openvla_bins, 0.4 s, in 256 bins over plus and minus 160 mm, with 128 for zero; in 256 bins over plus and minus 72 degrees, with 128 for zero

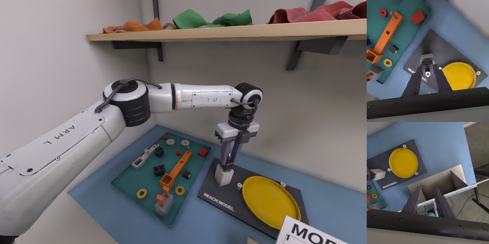R 367 140 166, 0 85 53, 52 45 -73, 40. L 174 146 476, 0 84 54, 96 -15 23, 35. Base. Camera 530, 0 -84 -54

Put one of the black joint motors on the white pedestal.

128 128 128 128 128 128 80 128 132 130 128 128 128 0 128 128 128
